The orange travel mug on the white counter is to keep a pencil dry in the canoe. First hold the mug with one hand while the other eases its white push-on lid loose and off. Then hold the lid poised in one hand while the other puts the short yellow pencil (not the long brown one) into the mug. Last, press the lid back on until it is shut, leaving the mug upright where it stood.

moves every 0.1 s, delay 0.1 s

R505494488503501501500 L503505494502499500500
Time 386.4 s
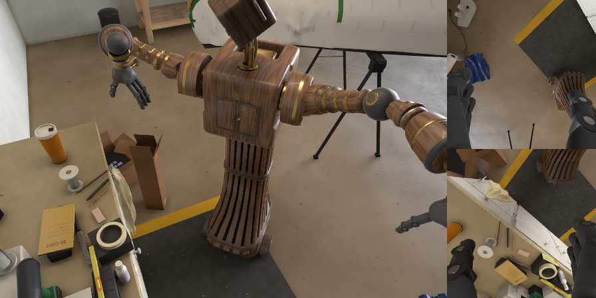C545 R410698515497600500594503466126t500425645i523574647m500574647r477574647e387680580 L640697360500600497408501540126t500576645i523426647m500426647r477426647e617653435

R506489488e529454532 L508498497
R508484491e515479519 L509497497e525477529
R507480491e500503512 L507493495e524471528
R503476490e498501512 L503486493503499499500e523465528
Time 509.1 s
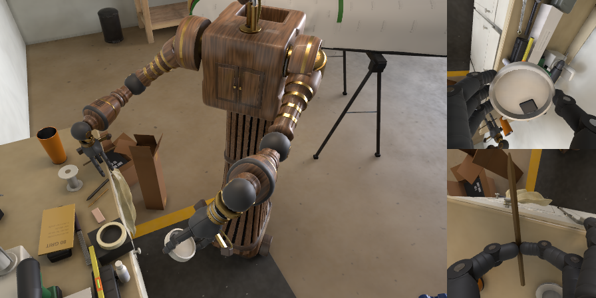C545 R363776508498596527552524418001t500487629i523586641m500506631r477590639e401719560 L477697357439579492437446443079t500549645i523460646m500453646r477458647e542689425

R502498480493528504500i500497501r500497502
R501497480494528504500
R500496480494528504500
R499495480494528505500
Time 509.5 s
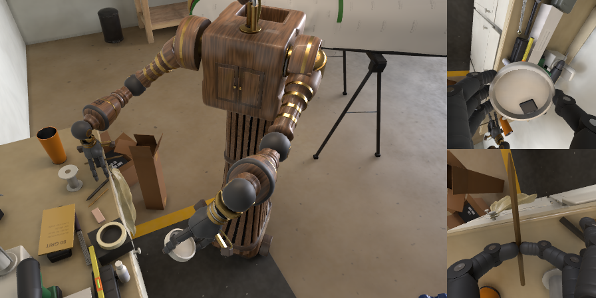C545 R368773500504598519514518403001t500487629i523582643m500505631r477588641e401719559 L477697357439579492437446443079t500549645i523460646m500453646r477458647e542689425

R499494480495528506500
R500495481495528506500
R501495481495528507500
R501496483495527508500
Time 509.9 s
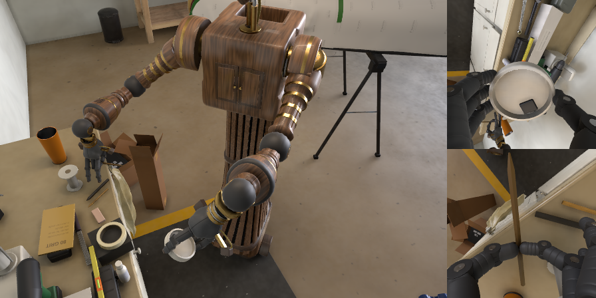C545 R371770493503599511478512403001t500487629i523582643m500505631r477587641e401720558 L477697357439579492437447443079t500549645i523460646m500453646r477458647e542689425

R501497484495527508500
R501498486494527508500
R501499487494527509500
R501500487493526509500
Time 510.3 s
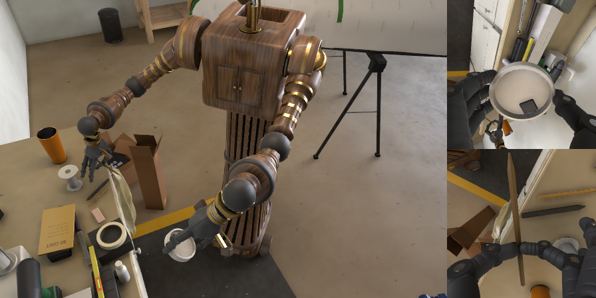C545 R374765489495600505441501419001t500487629i523582643m500505631r477587641e402720558 L477697357439579492437446443079t500549645i523460646m500453646r477458647e542689425

R500502487492526509500
R499503488491526508500
R499506489490527507500
R497508489489527506500
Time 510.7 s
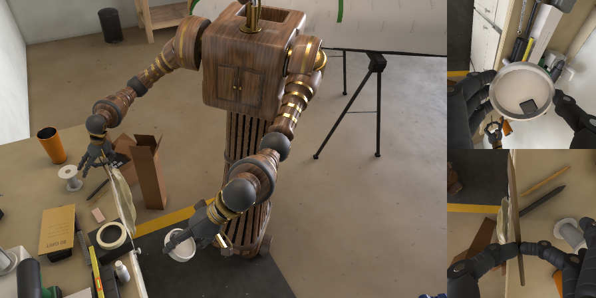C545 R375763486482598499414484453001t500487629i523582643m500505631r477587641e404721561 L477697357439579492437446443079t500549645i523460646m500453646r477458647e542689425

R496511489488526504500
R494514490488526502500
R492516490487526501500
R490520491487526499500
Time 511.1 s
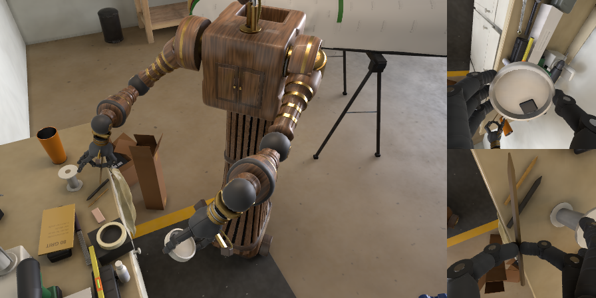C545 R374764484475597494404474487001t500487629i523582643m500505631r477587641e404722563 L477697357439579492437446443079t500549645i523460646m500453646r477458647e542689425

R488522492487526498500
R485524493487526497500
R483525495487526496500
R480527499488523495500
